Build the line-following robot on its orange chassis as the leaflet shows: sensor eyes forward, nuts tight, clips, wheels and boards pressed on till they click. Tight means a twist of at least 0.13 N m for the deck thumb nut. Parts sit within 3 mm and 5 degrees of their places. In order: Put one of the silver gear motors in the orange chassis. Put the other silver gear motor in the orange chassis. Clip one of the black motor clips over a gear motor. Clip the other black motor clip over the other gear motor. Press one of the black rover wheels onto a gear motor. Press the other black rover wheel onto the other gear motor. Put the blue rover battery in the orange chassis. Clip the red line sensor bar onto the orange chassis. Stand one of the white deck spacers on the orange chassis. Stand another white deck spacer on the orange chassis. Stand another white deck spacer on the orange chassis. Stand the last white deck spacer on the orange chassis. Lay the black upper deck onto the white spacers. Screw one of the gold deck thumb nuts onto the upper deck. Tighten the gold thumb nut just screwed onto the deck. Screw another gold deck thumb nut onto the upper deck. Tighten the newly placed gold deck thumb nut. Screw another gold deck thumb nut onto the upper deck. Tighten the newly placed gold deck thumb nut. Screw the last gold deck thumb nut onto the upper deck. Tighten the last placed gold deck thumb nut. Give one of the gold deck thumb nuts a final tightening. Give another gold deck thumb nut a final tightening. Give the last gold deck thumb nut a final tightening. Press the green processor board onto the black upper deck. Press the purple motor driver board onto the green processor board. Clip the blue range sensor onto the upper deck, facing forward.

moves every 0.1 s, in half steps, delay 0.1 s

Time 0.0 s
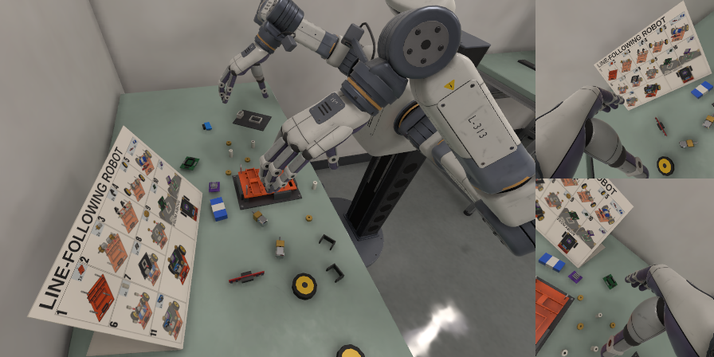C547 R489602425500600500403500475096t515488623i521606624m504606625r487607622l472604602e507575512 L517580331500600500597500525096t515512623i521394624m504394625r487393622l472396602e601582311

hold
B500505500
B500518499
B500534498
B500546498
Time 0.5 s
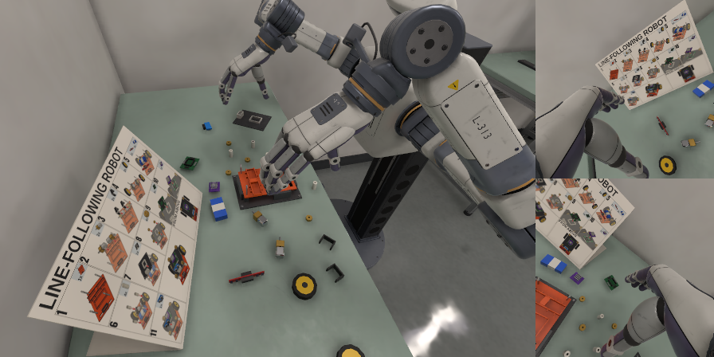C547 R490602422500600499403500475096t515488623i521606624m504606625r487607622l472604602e508575509 L517579328500600499597500525096t515512623i521394624m504394625r487393622l472396602e601582308

B500549498
B500542498
B500527499
hold
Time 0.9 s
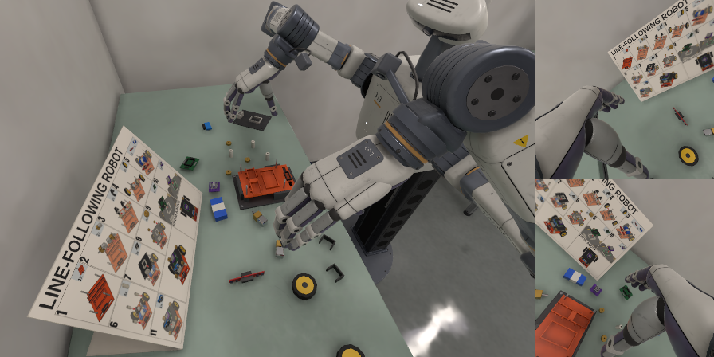C547 R495602401500600501403500475096t515488623i521606624m504606625r487607622l472604602e513575491 L522580307500600501597500524096t515512623i521394624m504394625r487393622l472396602e605582290

hold
hold
hold
hold
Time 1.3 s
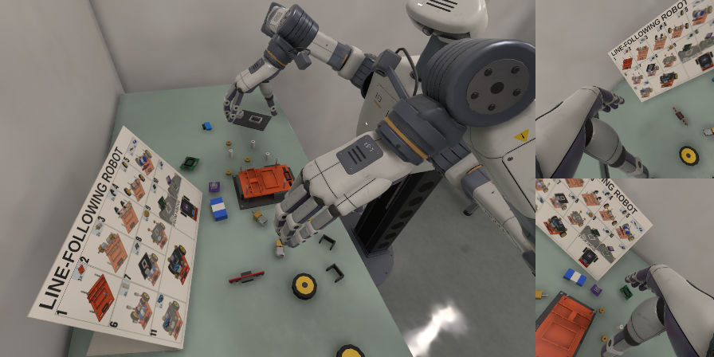C547 R495602403500600500403500476096t515488623i521606624m504606625r487607622l472604602e514575489 L522579309500600500597500524096t515512623i521394624m504394625r487393622l472396602e606582288

hold
hold
hold
R499498502 L499498502
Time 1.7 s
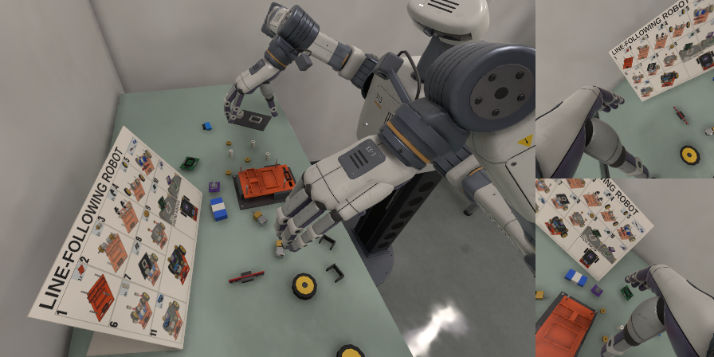C547 R495602402500600500403500475096t515488623i521606624m504606625r487607622l472604602e514575489 L522580308500600500597500524096t515512623i521394624m504394625r487393622l472396602e606582288

R501490498e500490500 L501490498e500490500
R501476498e500476500 L501476498e500476500
R500462500e500462500 L500462500e500462500
R501450503e500454500 L501450503e497454501
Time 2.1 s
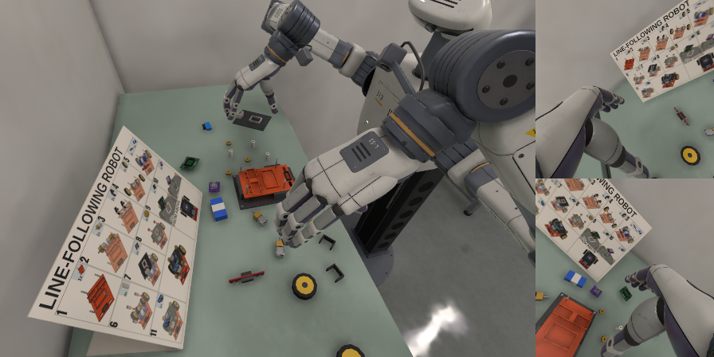C547 R495599402500600500403500475096t515488623i521606624m504606625r487607622l472604602e514572489 L522576307500600500597500524096t515512623i521394624m504394625r487393622l472396602e606580288

R500444500e503448499 L500444500e497448503
R500450500e501454498 L500450500e497454501
R500456500e500458500 L500458500e500456500
R500460500e500458500 L500460500e500458500
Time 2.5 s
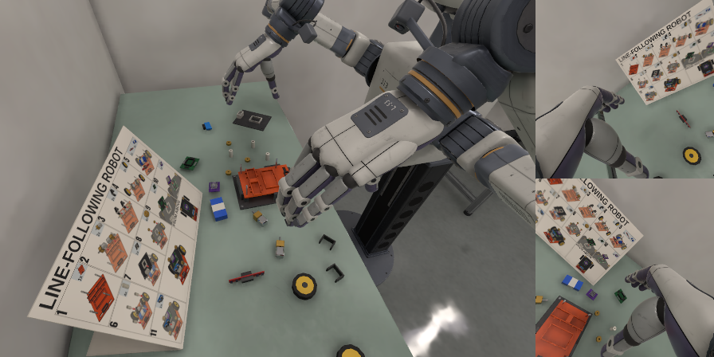C547 R495588402500600500403500475096t515488623i521606624m504606625r487607622l472604602e514563489 L522565308500600500597500524096t515512623i521394624m504394625r487393622l472396602e605570288

R500460500e500458500 L500460500e500460500
R500458500e500458500 L500456500e500458500
R500456500e500458500 L500456500e500456500
R500458500e500458500 L500458500e500458500
